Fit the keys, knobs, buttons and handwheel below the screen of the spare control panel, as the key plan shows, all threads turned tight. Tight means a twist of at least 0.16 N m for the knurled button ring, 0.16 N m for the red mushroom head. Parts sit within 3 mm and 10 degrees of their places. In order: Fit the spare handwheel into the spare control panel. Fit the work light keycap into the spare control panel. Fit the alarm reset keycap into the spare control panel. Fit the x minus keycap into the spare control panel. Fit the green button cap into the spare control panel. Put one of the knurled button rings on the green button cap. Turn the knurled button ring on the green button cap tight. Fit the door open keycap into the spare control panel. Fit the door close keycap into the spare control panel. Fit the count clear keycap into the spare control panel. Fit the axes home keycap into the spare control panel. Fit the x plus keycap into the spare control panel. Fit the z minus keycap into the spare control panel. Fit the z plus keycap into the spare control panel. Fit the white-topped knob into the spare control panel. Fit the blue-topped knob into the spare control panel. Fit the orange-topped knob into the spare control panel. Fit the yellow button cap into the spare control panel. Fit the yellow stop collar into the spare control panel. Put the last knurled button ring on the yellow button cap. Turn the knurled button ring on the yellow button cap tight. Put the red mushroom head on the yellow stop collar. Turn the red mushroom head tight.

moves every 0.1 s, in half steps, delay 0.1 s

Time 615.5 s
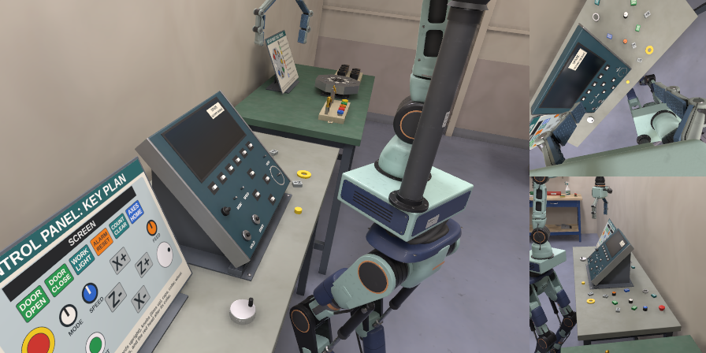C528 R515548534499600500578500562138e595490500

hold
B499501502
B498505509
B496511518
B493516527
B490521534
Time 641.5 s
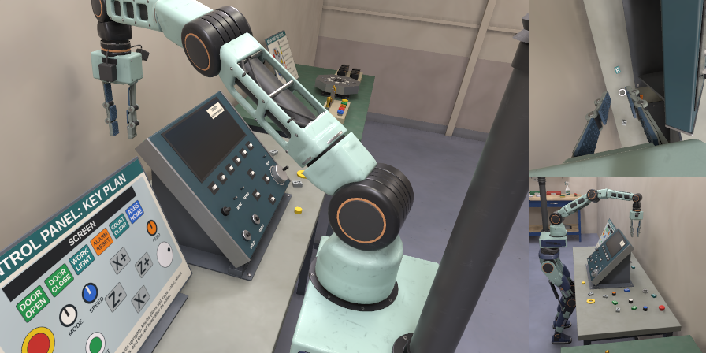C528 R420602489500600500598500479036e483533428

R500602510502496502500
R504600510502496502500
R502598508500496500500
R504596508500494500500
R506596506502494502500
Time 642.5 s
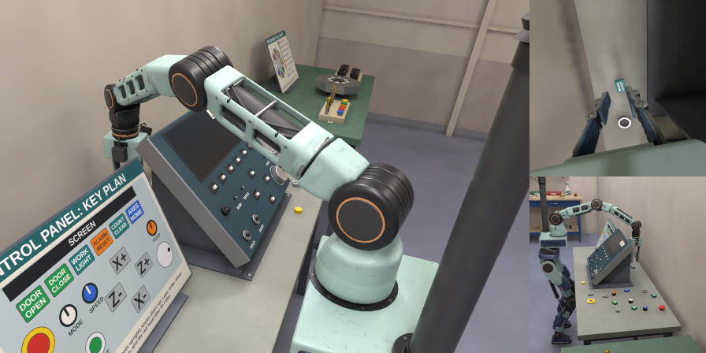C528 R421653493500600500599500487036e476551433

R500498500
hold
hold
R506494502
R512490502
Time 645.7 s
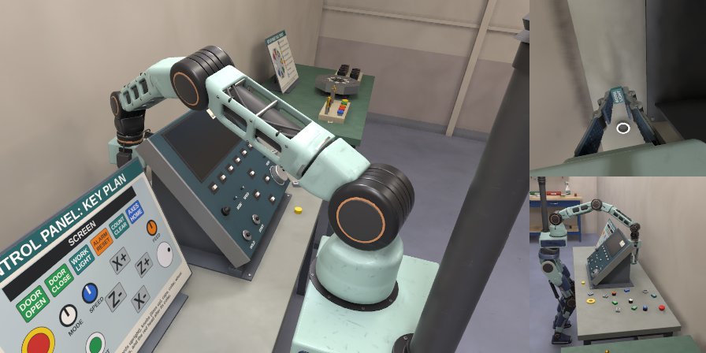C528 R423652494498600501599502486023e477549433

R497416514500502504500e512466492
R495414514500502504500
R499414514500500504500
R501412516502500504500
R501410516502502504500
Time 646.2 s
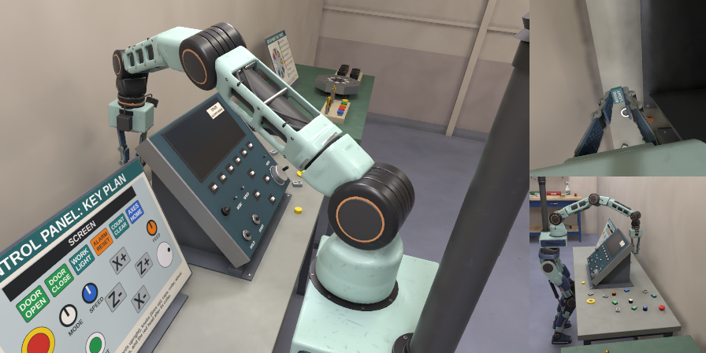C528 R422629498494600501599506486023e481539432

R501404514502502504500
R503402516500502506500
R507394518502500506500
R513384519502500508500
R519380517502502508500
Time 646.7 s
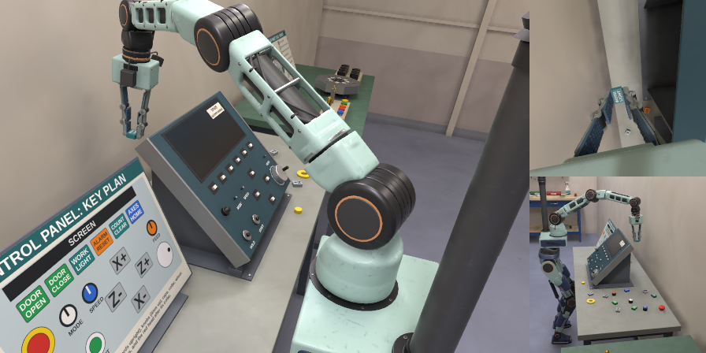C528 R424601502489599503598512485023e487531433

R525378519502502510500
R535380519502502512500
R549388518504502512500
R571406517503504514500
R589428516503504518500
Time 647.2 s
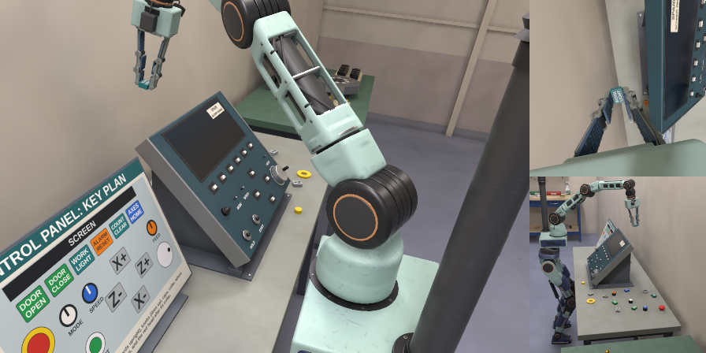C528 R434569507478597506596523484023e498521433

R608462512505504520500
R616496509505504518500
R616528505505502518500
R616550501503502516500
R612564497503504516500
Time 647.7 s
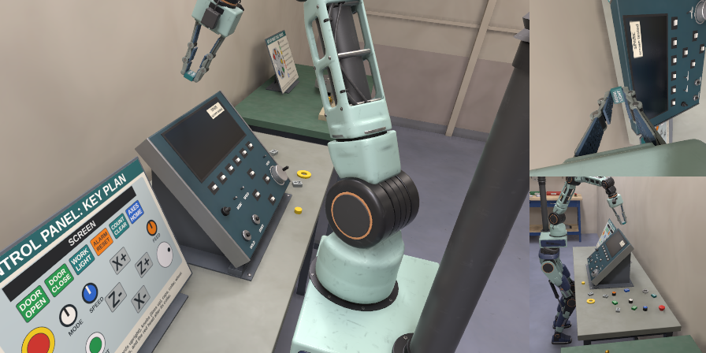C528 R463566510460591512589541482023e521501421

R604572492503504516500
R599580486501502514500
R593584482501502514500
R585590471503502516500
R576592459503502518500
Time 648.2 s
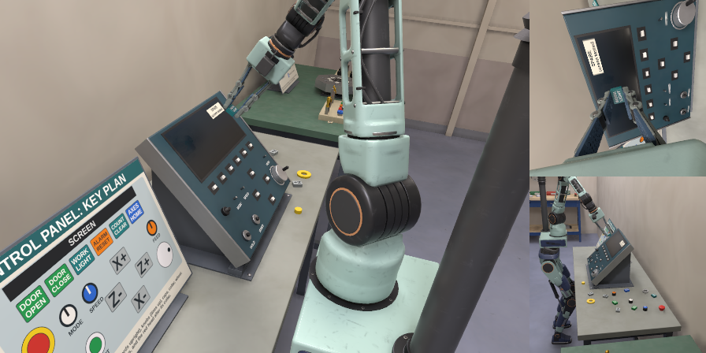C528 R490587507447583516581556481023e535495416

R556590444503502518500
R533582435503502518500
R507568438503502516500
R486552453502502512500
R473542479500500506500
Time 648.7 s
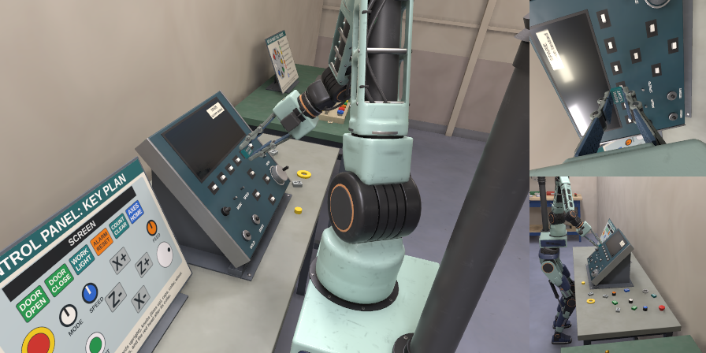C528 R500609492433572520569570481023e541495418

R472532499
R482520503
R494506502
hold
hold
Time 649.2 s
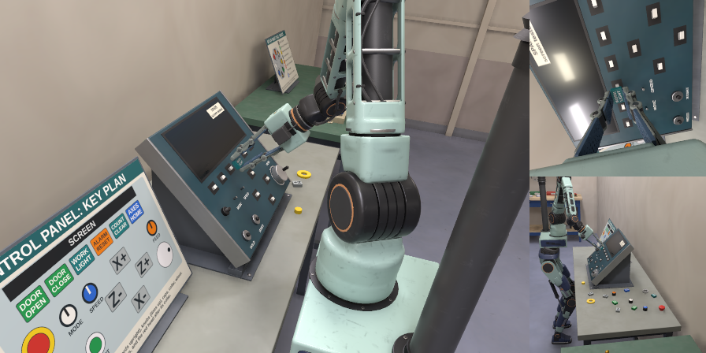C528 R496615491432571520568571481023e539497422

hold
R500500502
R498504506500500502500
R498506508
R500506508
R498506506e490506508
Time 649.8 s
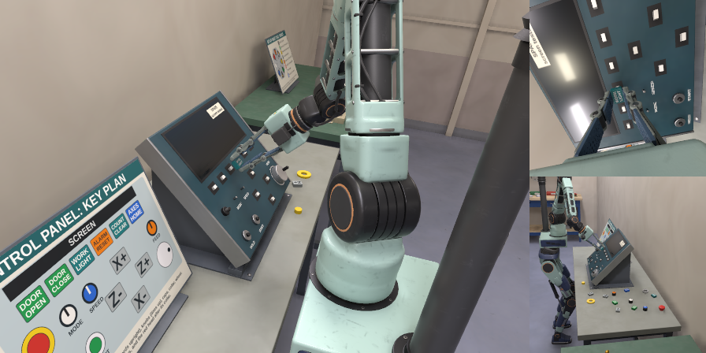C528 R495615492432570520568571481023e539498424

R496508506
R492510504
R492508504
R492506502
R492508502
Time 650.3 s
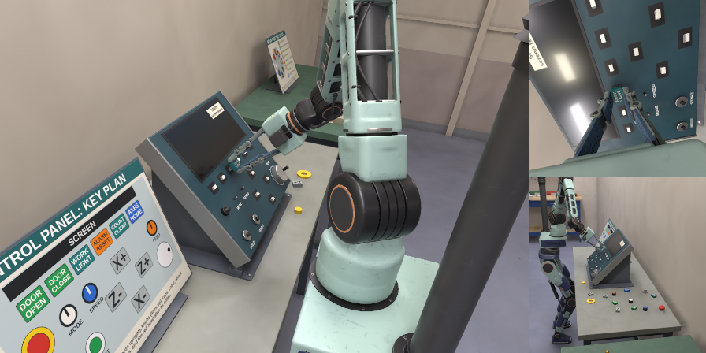C528 R493618494432570520568571481023e537499426

R494508502
R494508502
R492508502
R492508504
R492508504
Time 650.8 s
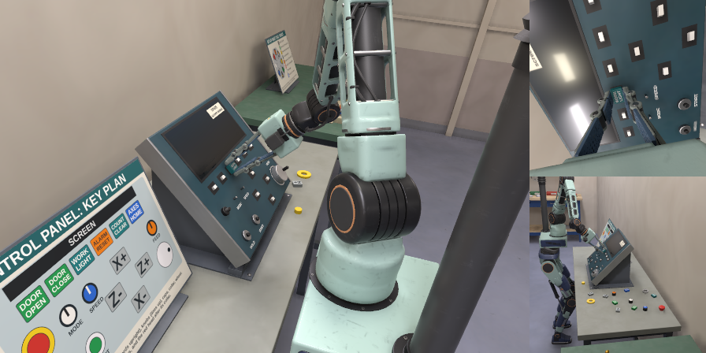C528 R492620494432570520568571481023e536500428

R490508502
R488512504
R486514503
R482516505
R498502502
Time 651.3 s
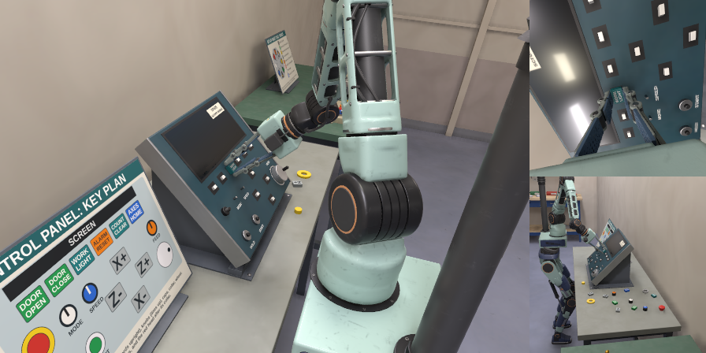C528 R491620494432570520568571481023e535501429

hold
hold
R496502502
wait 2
R500498500
R502496500
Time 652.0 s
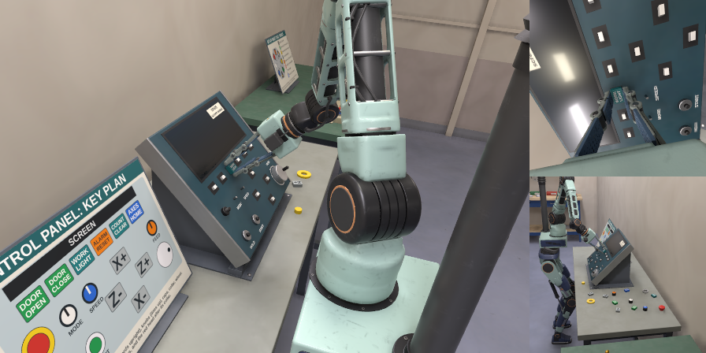C528 R491620494432570520568571481023e536500428

R502494500502502502500
hold
R502494500500500502500
hold
hold
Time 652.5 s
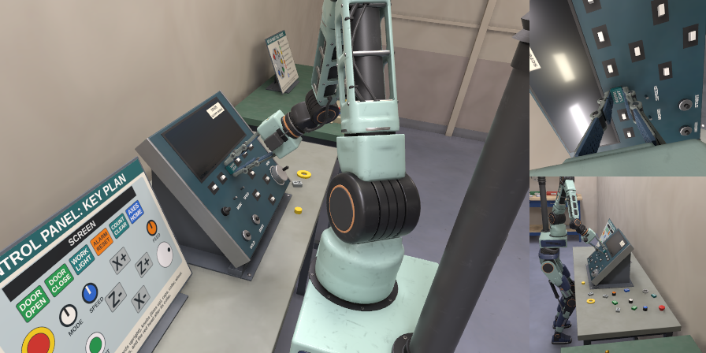C528 R491620494432570520568571481023e536500428

R500500500500500500500
hold
hold
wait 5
R500500500500500500510
hold
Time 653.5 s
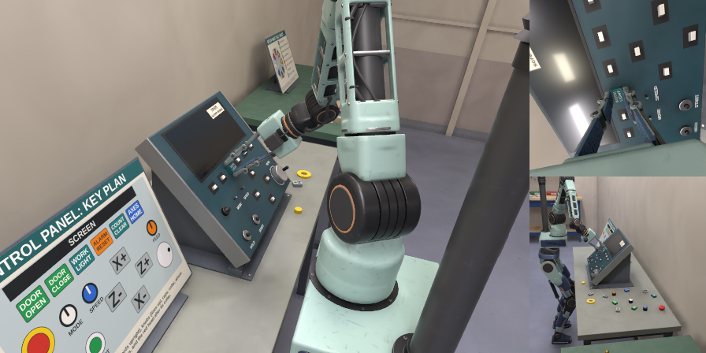C528 R491620494432570520568571481025e536500428

hold
hold
hold
R510490496
R524474493500500502511
R524456501502498498500
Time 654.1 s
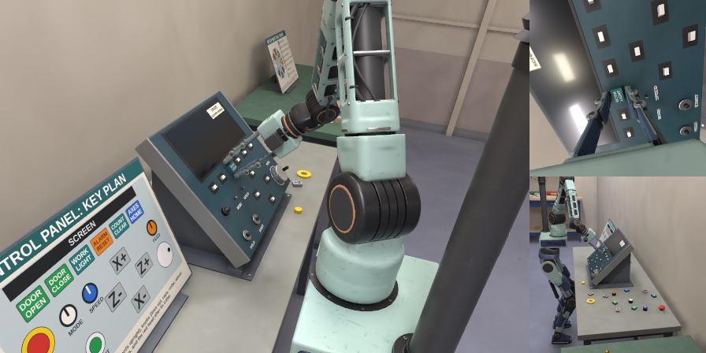C528 R493619494432570520568571481034e537499426

R509442518506492490500
R484426537509488484500
R466410549509486484500
R450400552509484482500
R440400548509484482500
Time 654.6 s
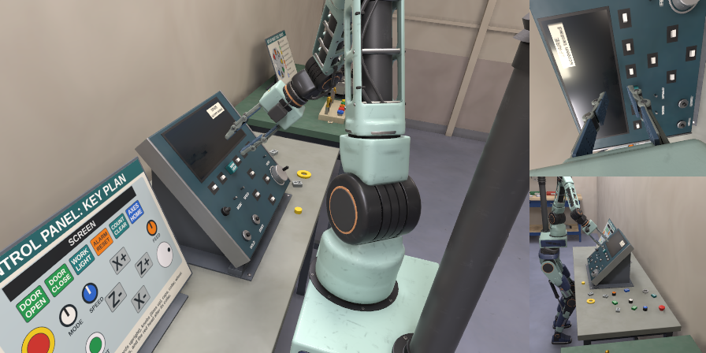C528 R492602500437575519575566491044e537495418

R428400541509484482500
R419404533509482480500
R409414518509480480500
R400424506509478478500
R390440491509474476500
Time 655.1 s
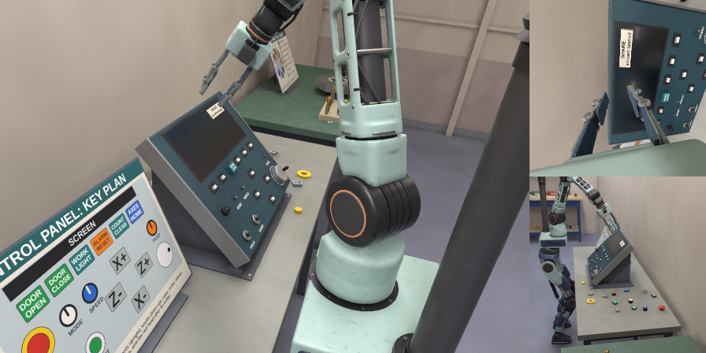C528 R472576510449585515586550509044e530496416

R383462475509470474500
R386494459507468472500
R390522447507468472500
R400550440505466474500
R413570436503466476500
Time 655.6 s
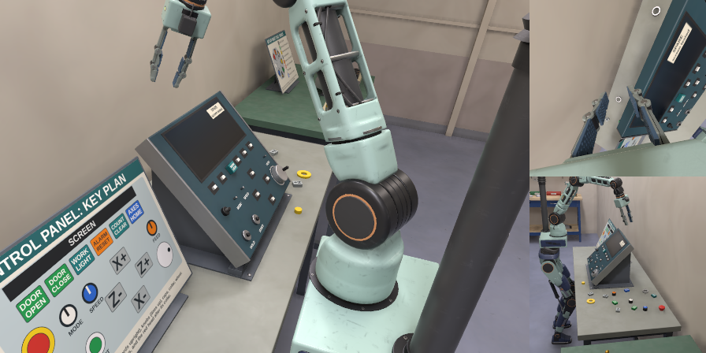C528 R442569501469594510590526536044e512504421

R429586437501468476500
R440596440499470478500
R450604442499472480500
R462608444499472480500
R470610445497472482500
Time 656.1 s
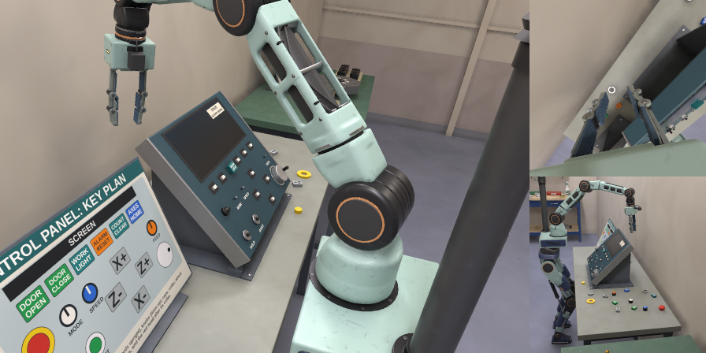C528 R423592485488599505578506562044e495516421

R476612447495474482500
R484616445493472480500
R492614448493472482500
R502610444493470482500
R508600442491470482500
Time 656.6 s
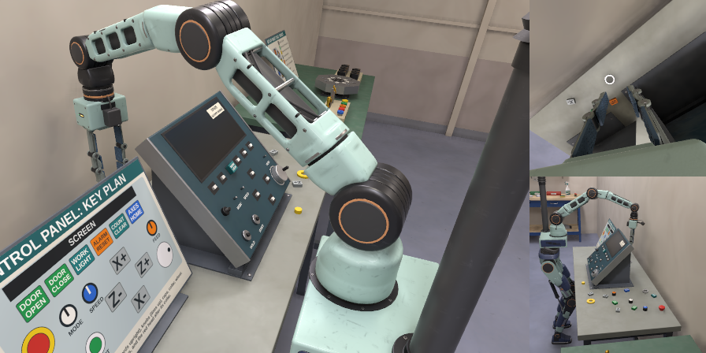C528 R417624470507600499560497580044e481530421

R515588439489470480500
R523572437489470480500
R527550439487472481500
R528532445487472483500
R524530463491480488500
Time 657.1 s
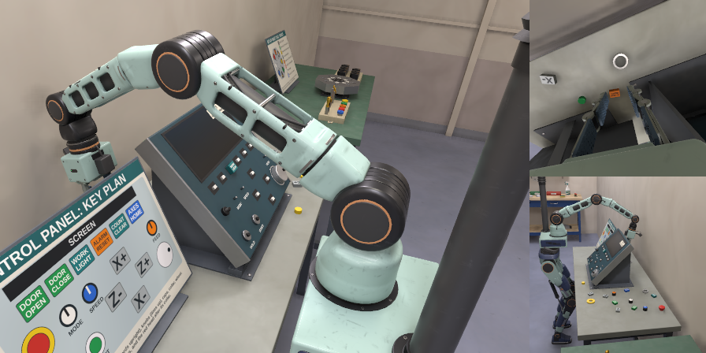C528 R422645453526596494534497594044e473541418

R519536481494490494500
R512532494
R506514500
hold
hold
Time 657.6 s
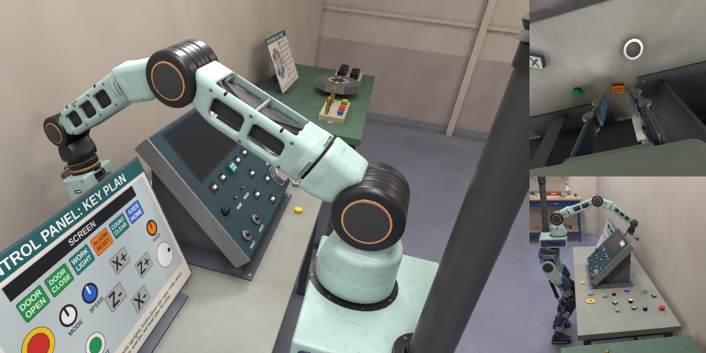C528 R427653448532594492525500597044e471544417

R500500500
hold
hold
R500498500500514500500
R500494502500526500500
R502484506500534498500
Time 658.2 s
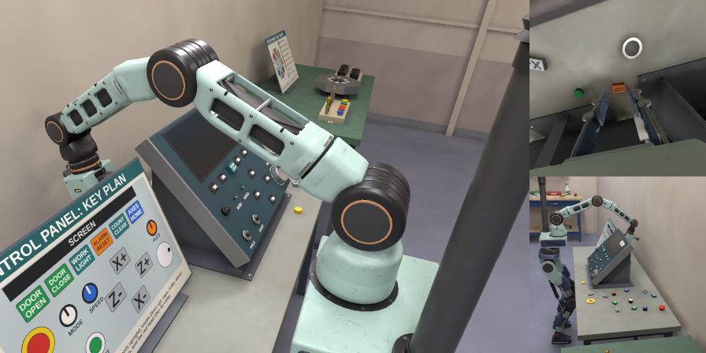C528 R427652448532594490531500595044e471544418

R502482506500534498500
R506504500498522500500
R510526494498508500500
R508524494
hold
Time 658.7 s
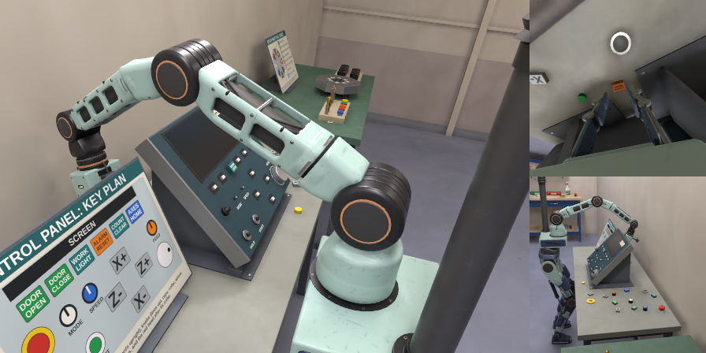C528 R428654448530594483549500587044e472544421

hold
hold
R500502500
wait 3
R504508500
R508516498
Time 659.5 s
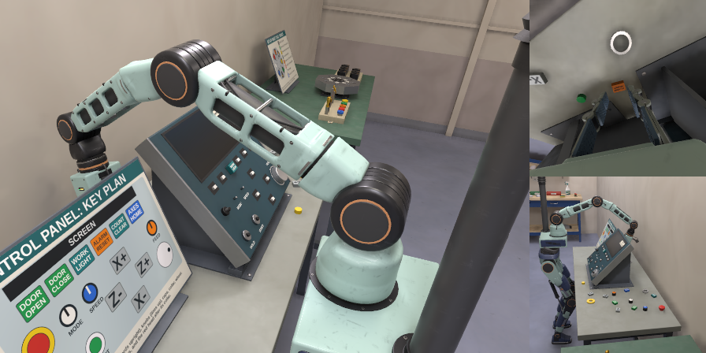C528 R428654448530594483549500587044e472544420

R510526498
R512532496502502500500
R510532496
R508526494500500500500
R506518496
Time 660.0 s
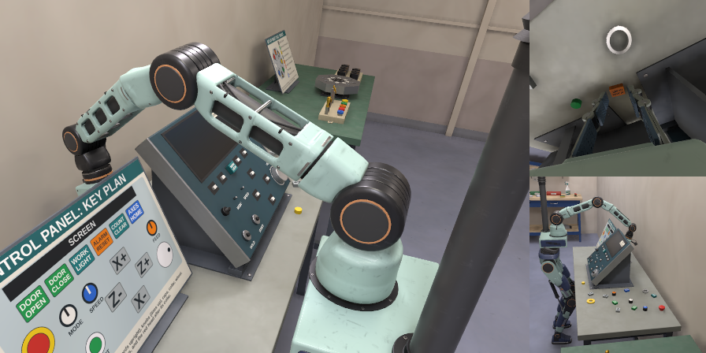C528 R431661447530594483550499587044e472546421

R504510498500500500478
hold
hold
hold
hold
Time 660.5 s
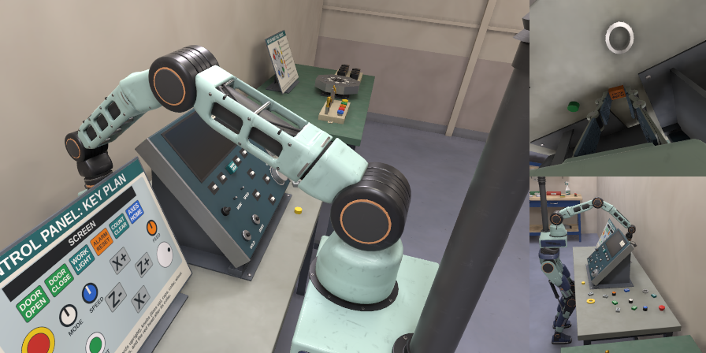C528 R432663447530594483550500587032e471547421

hold
hold
hold
R492480504502502500500
R482460505504506502500
R464446499508520508500
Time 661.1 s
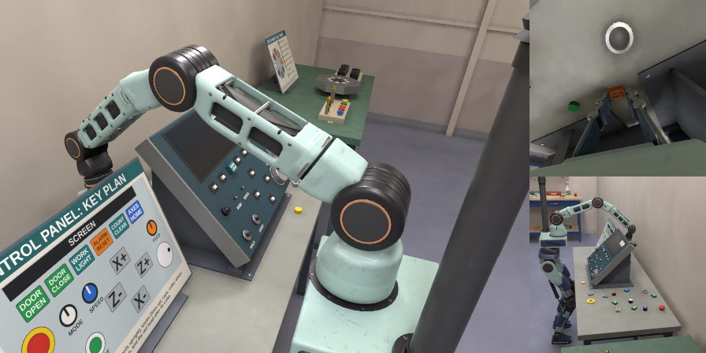C528 R431662447530594484550499586031e471546421

R450440490513534513500
R442428492515540513500
R442416496515542515500e511454464
R446402506511542516500e519450469
R453392518511544518500
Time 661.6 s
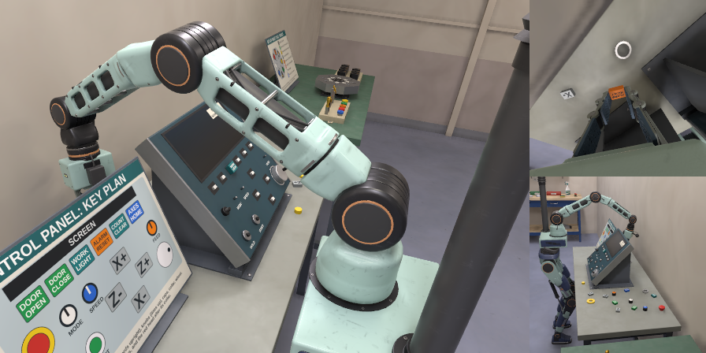C528 R418644446515598488574497568031e474535414

R465384531509546518500
R476382541509548518500
R492382552507548518500
R504386558503546520500
R515392563501544520500
